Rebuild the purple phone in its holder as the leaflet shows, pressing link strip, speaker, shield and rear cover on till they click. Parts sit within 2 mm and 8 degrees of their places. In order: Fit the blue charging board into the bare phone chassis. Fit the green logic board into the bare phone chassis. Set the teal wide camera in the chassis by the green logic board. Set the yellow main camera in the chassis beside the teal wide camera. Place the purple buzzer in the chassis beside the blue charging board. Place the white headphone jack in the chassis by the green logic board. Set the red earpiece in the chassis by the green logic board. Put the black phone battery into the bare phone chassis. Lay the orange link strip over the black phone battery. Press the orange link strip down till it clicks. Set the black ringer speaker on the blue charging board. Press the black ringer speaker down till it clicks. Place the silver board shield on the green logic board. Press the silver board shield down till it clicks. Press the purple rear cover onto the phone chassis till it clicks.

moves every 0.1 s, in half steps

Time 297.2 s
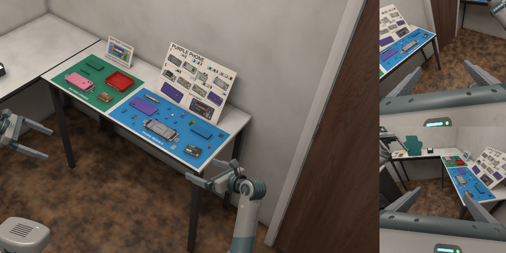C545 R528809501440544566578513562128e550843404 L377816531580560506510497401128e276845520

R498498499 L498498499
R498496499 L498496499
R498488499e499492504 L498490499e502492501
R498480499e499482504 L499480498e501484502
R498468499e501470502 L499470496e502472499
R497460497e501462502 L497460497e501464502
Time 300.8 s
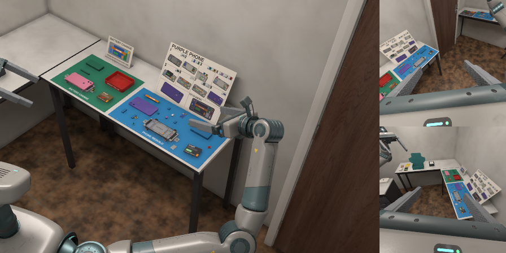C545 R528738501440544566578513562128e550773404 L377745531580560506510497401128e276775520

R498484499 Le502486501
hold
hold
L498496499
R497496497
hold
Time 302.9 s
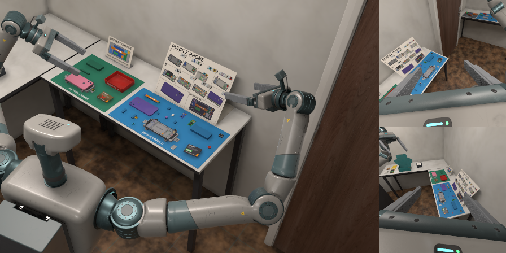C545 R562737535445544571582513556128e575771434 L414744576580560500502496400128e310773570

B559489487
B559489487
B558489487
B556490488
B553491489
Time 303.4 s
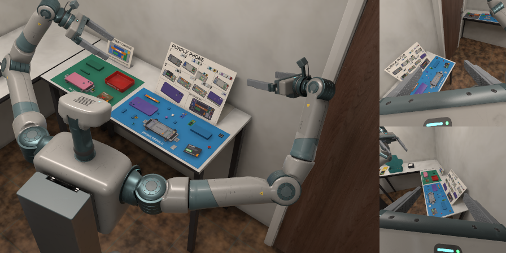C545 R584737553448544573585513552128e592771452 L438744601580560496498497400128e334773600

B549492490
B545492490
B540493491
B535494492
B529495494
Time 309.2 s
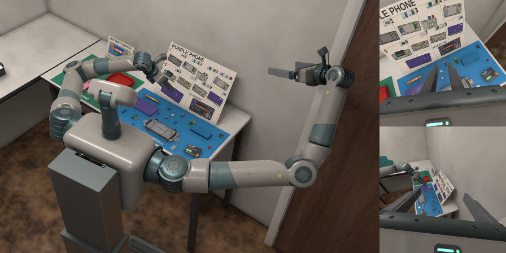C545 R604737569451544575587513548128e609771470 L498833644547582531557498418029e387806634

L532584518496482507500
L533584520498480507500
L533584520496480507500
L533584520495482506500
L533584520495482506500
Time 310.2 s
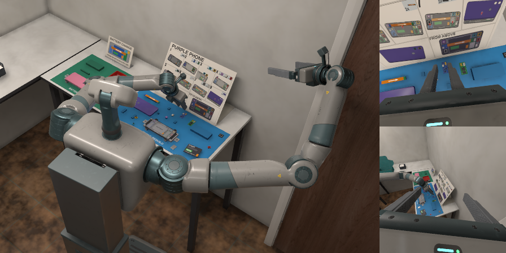C545 R604737569452544575587513548128e609771470 L513870653529589535577500436029e409822629

L515556510497490503500
L508540506
L501524502
L498514499
L498504499
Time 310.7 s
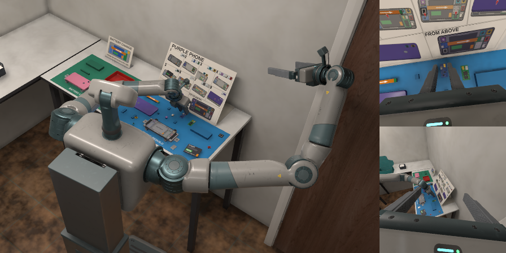C545 R604737569451544575587513548128e609771470 L515879654526590535580500440029e413826627

hold
hold
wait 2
L496496499
hold
L496496499
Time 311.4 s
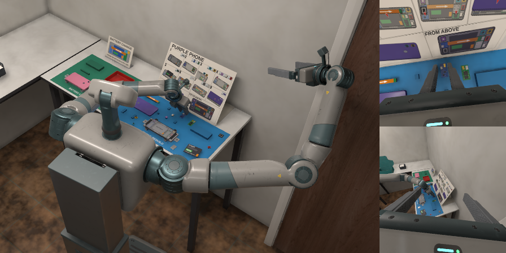C545 R604737569451544575587513548128e609771470 L515879654526590535580500440029e412826627

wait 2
L499506498
L499514498
L499522498
L498522499
hold
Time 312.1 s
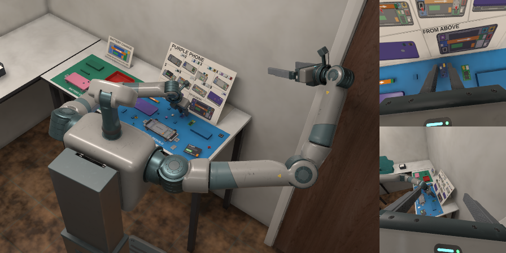C545 R604737569451544575587513548128e609771470 L515881654526590535580500440029e413828626

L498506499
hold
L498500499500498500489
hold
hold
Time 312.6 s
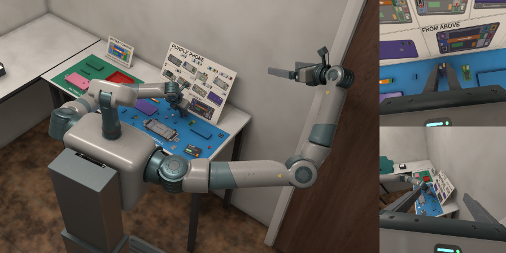C545 R604737569451544575587513548128e609771470 L515883654526590535580500440021e413828626

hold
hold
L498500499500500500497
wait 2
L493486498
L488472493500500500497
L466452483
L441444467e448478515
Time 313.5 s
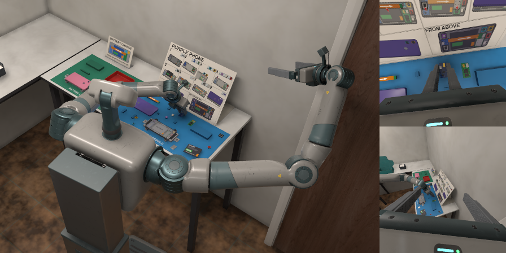C545 R604737569451544575587513548128e609771470 L512878652526590535580500440022e411827627

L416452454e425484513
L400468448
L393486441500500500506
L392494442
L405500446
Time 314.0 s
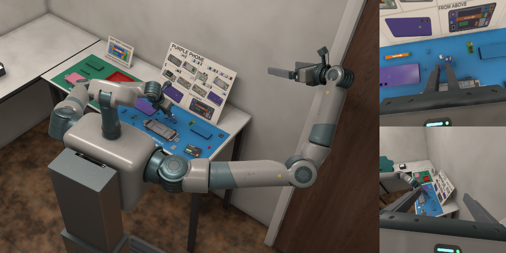C545 R604737569451544575587513548128e609771470 L494873642527589536580500440018e393826628

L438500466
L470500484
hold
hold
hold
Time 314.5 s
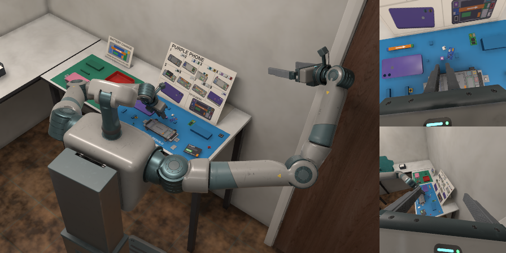C545 R604737569451544575587513548128e609771470 L486873638526590536580500440018e386827628

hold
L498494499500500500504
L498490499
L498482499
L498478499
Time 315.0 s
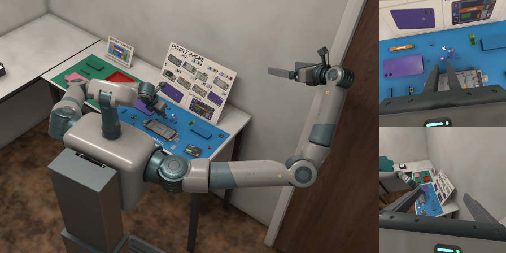C545 R604737569451544575587513548128e609771470 L486871638526590536580500440022e386826628

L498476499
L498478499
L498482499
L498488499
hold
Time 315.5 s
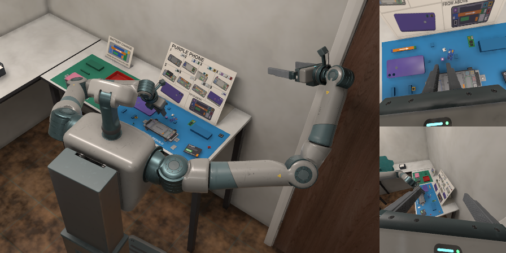C545 R604737569451544575587513548128e609771470 L486868638526590536580500440022e386824629

hold
hold
L501498502500488500500
L506498505500474500500
L515498508500450500500e571510500
L526498511500428500531e598490507
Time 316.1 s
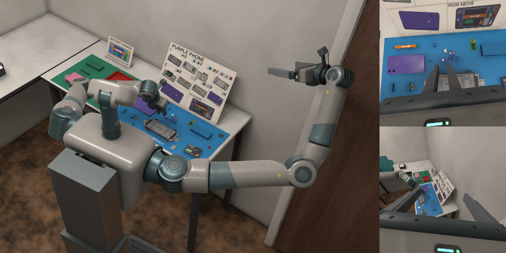C545 R604737569452544575587513548128e609771470 L487868639521590538587500451022e392825629

L534498515500414500500e618460514
R498498499 L538498516498408501500e625436516
L538496516498408501500e622428511
L538498516500410500500e621426502
L535504513500416500500e609432495
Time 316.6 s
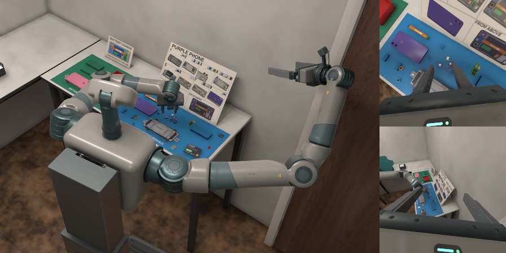C545 R604737569452544575587513548128e609771470 L496868642493590542599500514053e417814631

L528516511499426498500e595442491
L519534507499446498500e566458491
L511552503501468498500e546470493
L502556501
L498548501
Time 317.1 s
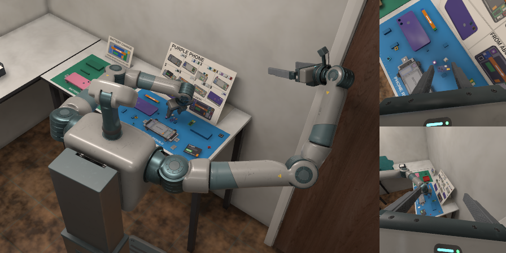C545 R604737569451544575587513548128e609771470 L500875644479590537587500549053e431805629

L498528499
hold
L499502498500500500500
hold
hold
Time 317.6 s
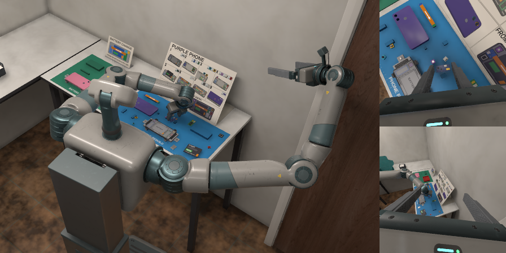C545 R604737569451544575587513548128e609771470 L501880644479590537587500550053e431806629

hold
L496504499
L496510499
L496514499
L498514499
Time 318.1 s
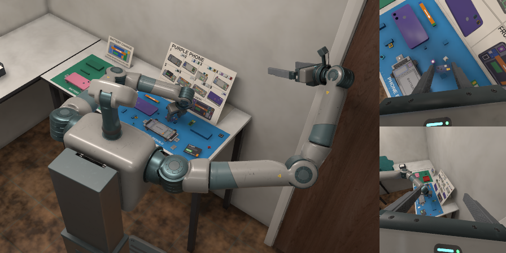C545 R604737569451544575587513548128e609771470 L500882644478590537587500550053e431807629

L498510499
hold
hold
L498500499499500498489
hold
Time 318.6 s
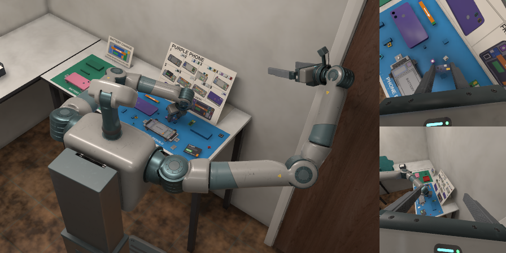C545 R604737569451544575587513548128e609771470 L500883644479590537587500550045e431808628

hold
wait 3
L498486499500500500500
L495472497500498500500
L483454492500492500500
L466446483500484500500e489460512
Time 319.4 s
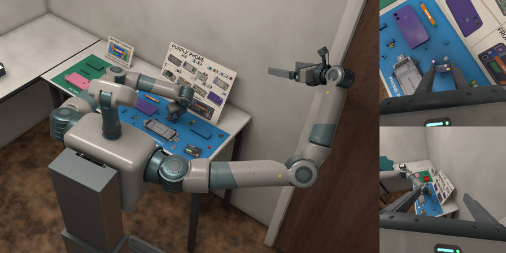C545 R604737569451544575587513548128e609771470 L500879644479590537586500551045e430806629

L438454472500474500500e476448517
L414468461500466500500e458444520
L396486451498462501500e447460519
L391494448498460501500e445462518
L401500452499462502500e450474514
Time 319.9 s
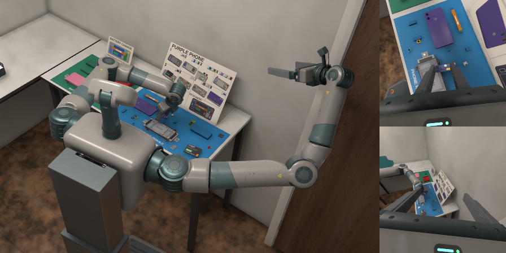C545 R604737569451544575587513548128e609771469 L483873636472591531572499569045e420796633

L415506458499468502500e459488510
L439512470499476502500
L461520480
L480522489498492501500
L492518494
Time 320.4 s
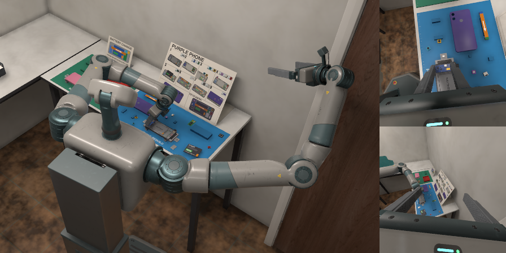C545 R604737569451544575587513548128e609771470 L471876630466590526560500580045e414796635

L498510499
hold
hold
hold
L498500499
L498502499
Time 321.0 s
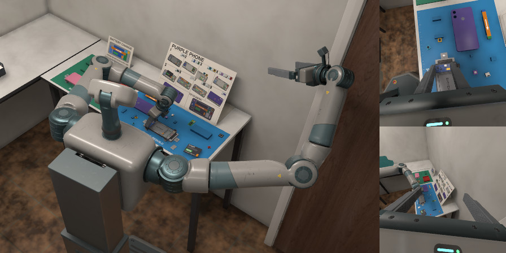C545 R604737569451544575587513548128e609771470 L471878630466591525560500580045e414797635

L498504499
L498506499
hold
hold
hold
hold
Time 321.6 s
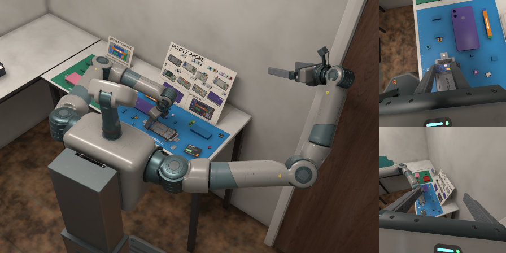C545 R604737569451544575587513548128e609771470 L471879630466590525560500580045e414798635

L498500499500502500510
L498500499500502500504
hold
L498492501
L501484502502502499500
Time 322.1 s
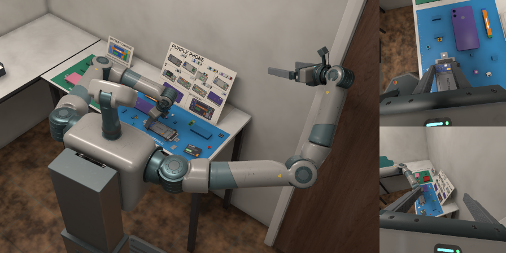C545 R604737569451544575587513548128e609771470 L471878630466590525560501580049e414798635

L514472506502520499500
L534468509502540499500
L565472516500566500500
L594482523500582500482
L614490527500592500500
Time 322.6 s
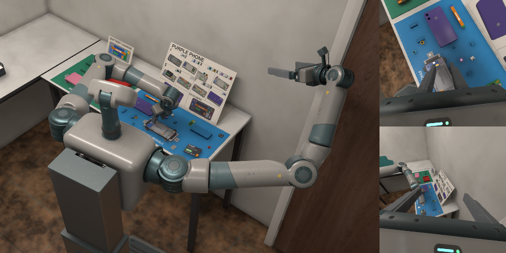C545 R604737569451544575587513548128e609771470 L483873633478590537586501551031e418793634

L623494529502594499500e547474490
L624498526501596498500e540476493
Re500502506 L626498526501598498500
L626498524501598498500
L625494522501596498500
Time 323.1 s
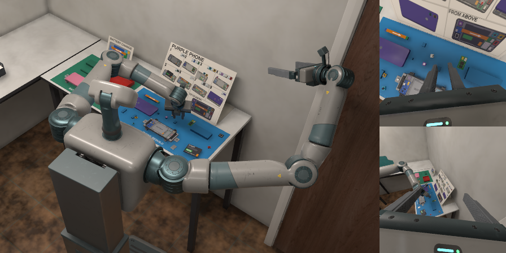C545 R604737569451544575587513548128e609771470 L510873638507590543598501482031e427788633

L612500520501588498500
L594504516501578498500
L566512512501556496500
L539520505501534496500
L517522501499516498500
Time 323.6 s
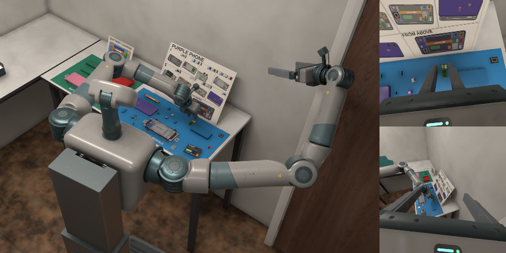C545 R604737569451544575587513548128e609771470 L527876641526590536581500441031e429789632

L504520499
hold
hold
hold
hold
L498508501
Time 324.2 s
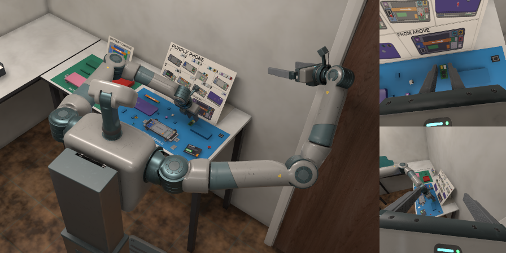C545 R604737569451544575587513548128e609771470 L527878641526590535580500440031e429791632

L498516501501500498500
L498524499
L496524499
L496518499
hold
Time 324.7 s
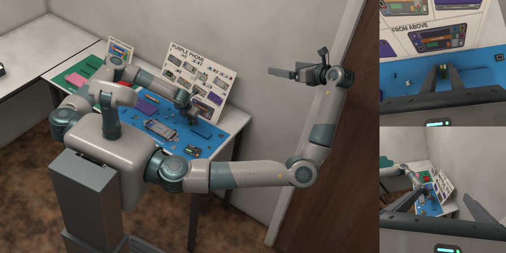C545 R604737569451544575587513548128e609771470 L527883641527590536580500440031e429794631

hold
L498498499500500500489
hold
hold
hold
hold
L498498499500500500497
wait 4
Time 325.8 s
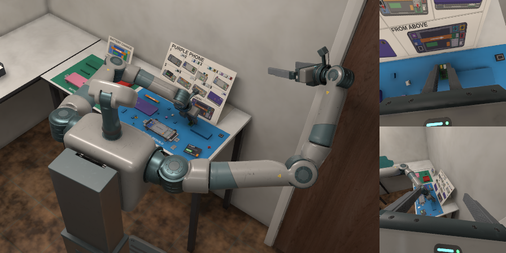C545 R604737569451544575587513548128e609771470 L527883641527590536580500440023e430794631

L498486501e502490499
L496470499e504476501
L490454495
L479448485
L457454467
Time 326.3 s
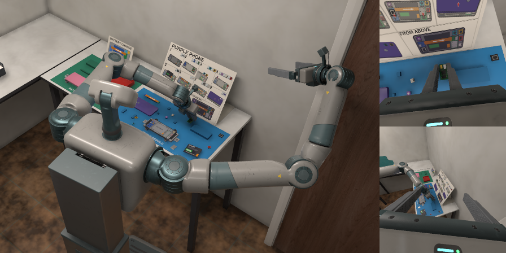C545 R604737569451544575587513548128e609771470 L525876640527589536580500440023e428789632

L435470448
L416486435
L408494427e447496511
Re501498504 L403498424e447496511
L405500423e452500508
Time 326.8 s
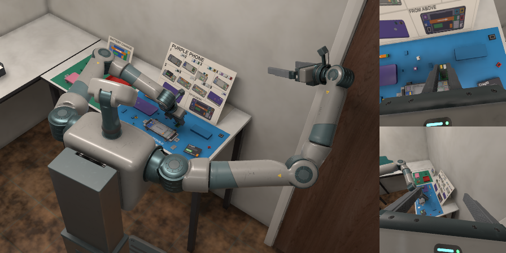C545 R604736569451544575587513548128e609771469 L508873626527589536580500440023e417787635

L413506429e457506508
Re500500506 L426508440
L447516459
L467518474
L482522487
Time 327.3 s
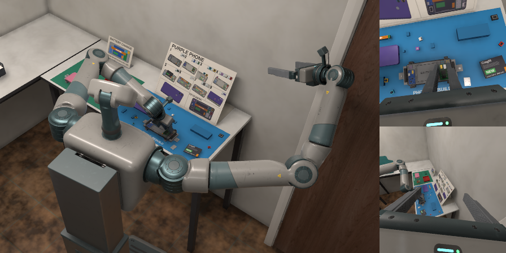C545 R604737569451544575587513548128e609771470 L496876616527590535580500440023e410788636

L492518494
hold
hold
L498500501
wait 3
L498500499
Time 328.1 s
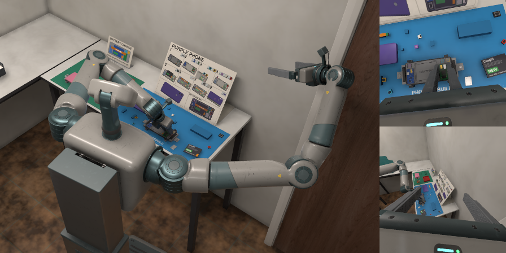C545 R604737569451544575587513548128e609771469 L495878616527590535580500440023e409790636

L498502499
L498504499
L498504499
hold
hold
L498500499500500500510
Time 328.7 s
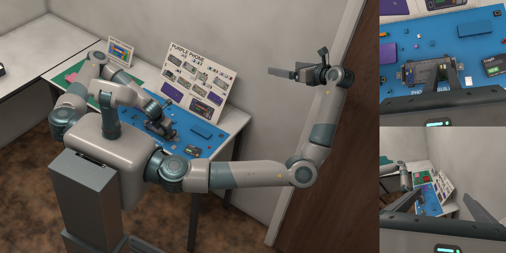C545 R604737569451544575587513548128e609771469 L495878616527590536580500440023e410791636

L498500499500500500504
hold
L498500501
L498496501
L498488501
L488478503498496499500
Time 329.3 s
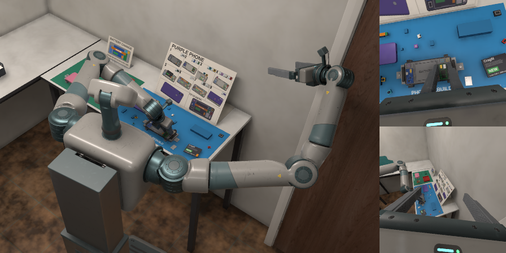C545 R604737569451544575587513548128e609771469 L495878616526590536580500440027e410791636

L472470510498490501500
L443470521498482501500
L414478533498476501500e428484504
L388488545498470501493e401486504
L375496551498468501500e391490498
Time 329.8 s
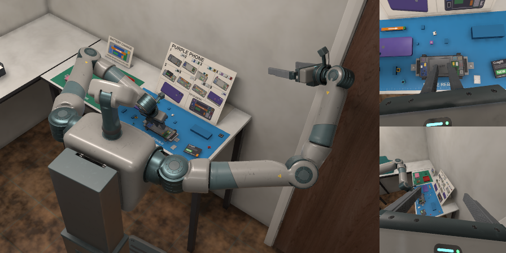C545 R604737569451544575587513548128e609771470 L483873621522590537587499451020e398787637

L369498552499468502500e384492494
L369500552499468502500e380498487
L377502548499470502500e389500482
L389506542498472501500e398500480
L415516531498478501500
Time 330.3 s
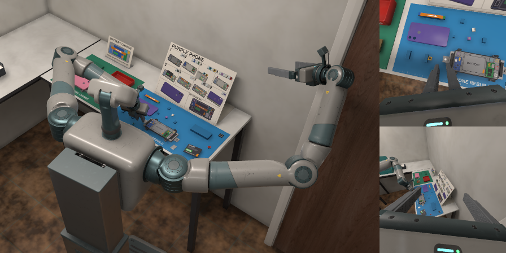C545 R604737569451544575587513548128e609771469 L457874632512591540596500472020e373787634

L443526521498486501500
L470530511
L487528504500496500500
L496520501
L498510499
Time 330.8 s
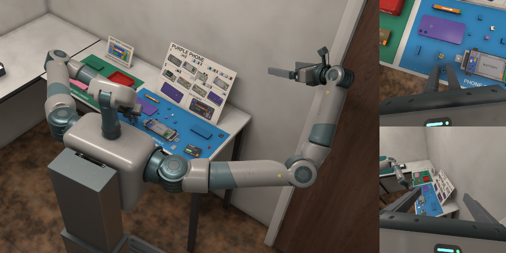C545 R604737569451544575587513548128e609771470 L450879635509591540598499478020e367790632

hold
hold
L498504499500502500500
L498508499501504502500
L498512499
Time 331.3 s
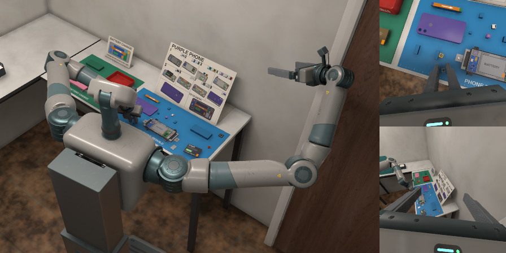C545 R604737569451544575587513548128e609771470 L450881635509591540597500477020e367791632

L499512498
hold
hold
hold
L498500499499500498489
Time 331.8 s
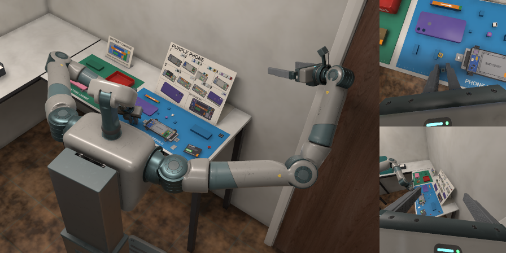C545 R604737569451544575587513548128e609771470 L450882635509591540597500477020e367792632

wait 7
L498500499
L498502499
hold
hold
L501490498500502500500
L511476495500506500500e514480504
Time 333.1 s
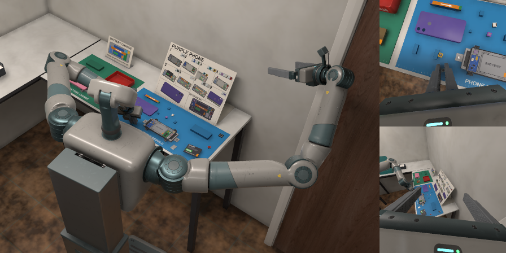C545 R604737569451544575587513548128e609771470 L450882635510591540597500477012e367792632

L538458489500512500500
L568450482500518500500
L595458477500524500500e589472520
L613472472500526500500
L622486467500528500500
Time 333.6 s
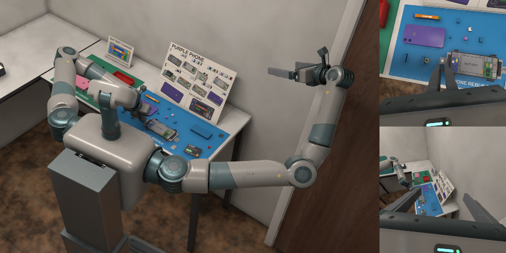C545 R604737569452544575587513548128e609771470 L465874631515591538593500464012e380786635

L623492466500528500500e618496512
L623496466500528500500
L620498467499526498500
L610500470499524498500
L593506475499522498500e581506493
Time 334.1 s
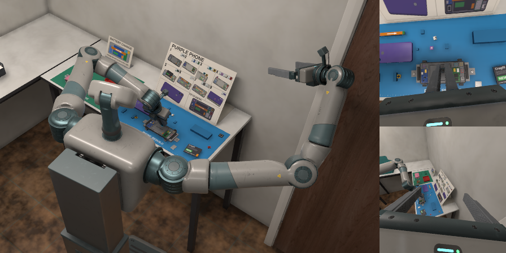C545 R604737569451544575587513548128e609771470 L491874624521591534584500446012e403787637

Re501500504 L563512482501516498500
L538518487501510498500
L515522494
L504514501
L498510501
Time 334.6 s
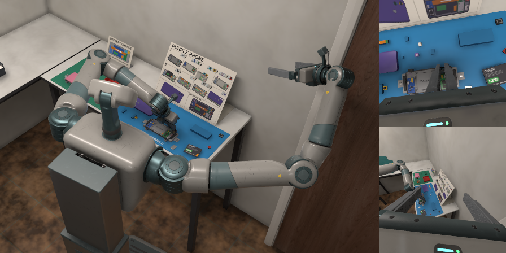C545 R604737569451544575587513548128e609771470 L500877622524591533580500440012e411789636

hold
hold
hold
L498498499
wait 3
L496500499
L496502499
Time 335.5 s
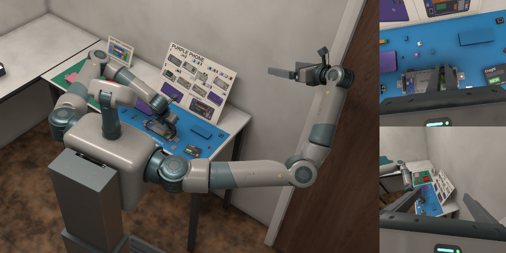C545 R604737569451544575587513548128e609771470 L500878622525591533580500440012e411790636

L496504499
hold
hold
L498500499500500500505
hold
